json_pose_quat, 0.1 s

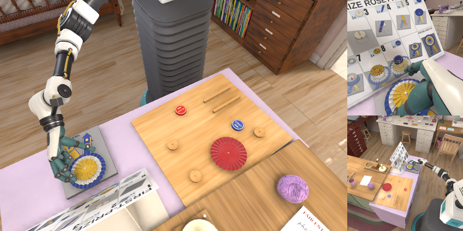R 530 -632 66, 59 46 -66, 67 -74 8, 94, tips 15 -8 124, 23 101 126, 6 101 126, -10 41 65, -22 40 58. Base. Camera 883 -484 693, -49 26 -84, 49 87 -2
{"arm": {"position": [0.530, -0.632, 0.066], "rotation": [0.113, -0.843, -0.344, -0.397], "gripper": 0.094, "thumb": [0.015, -0.008, 0.124], "index": [0.023, 0.101, 0.126], "middle": [0.006, 0.101, 0.126], "ring": [-0.010, 0.041, 0.065], "little": [-0.022, 0.040, 0.058]}, "base": [0.000, 0.000, 0.000]}

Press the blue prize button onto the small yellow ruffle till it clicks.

{"arm": {"position": [0.520, -0.629, 0.085], "rotation": [0.113, -0.843, -0.344, -0.398], "ring": [-0.010, 0.040, 0.066], "little": [-0.022, 0.040, 0.059]}}
